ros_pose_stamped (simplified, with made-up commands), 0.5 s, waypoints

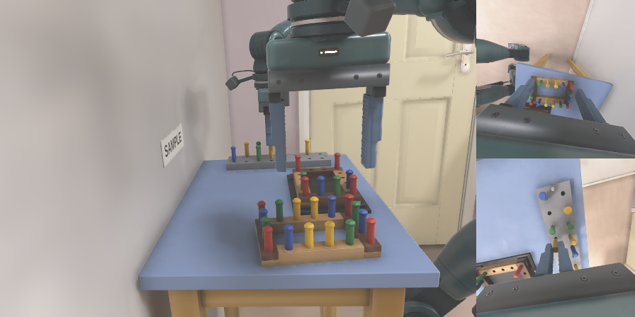R 452 -263 806, 0 0 -100, 0 -100 0, 11. L 399 168 891, 0 1 -100, 100 0 0, 80. Base. Camera 456 524 1001, 9 -95 -29, -99 -7 -7
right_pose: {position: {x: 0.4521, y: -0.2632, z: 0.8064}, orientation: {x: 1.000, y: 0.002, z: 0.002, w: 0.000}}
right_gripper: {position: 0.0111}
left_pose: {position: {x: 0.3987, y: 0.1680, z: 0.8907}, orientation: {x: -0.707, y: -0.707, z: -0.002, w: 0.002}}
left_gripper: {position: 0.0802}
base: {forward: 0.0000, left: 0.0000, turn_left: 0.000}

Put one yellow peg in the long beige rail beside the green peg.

right_pose: {position: {x: 0.4315, y: -0.1902, z: 0.8319}, orientation: {x: 1.000, y: 0.001, z: -0.002, w: -0.002}}
right_gripper: {position: 0.0001}
left_pose: {position: {x: 0.3982, y: 0.1674, z: 0.8906}, orientation: {x: -0.707, y: -0.707, z: -0.001, w: 0.003}}
base: {forward: -0.0006, left: 0.0000, turn_left: 0.000}
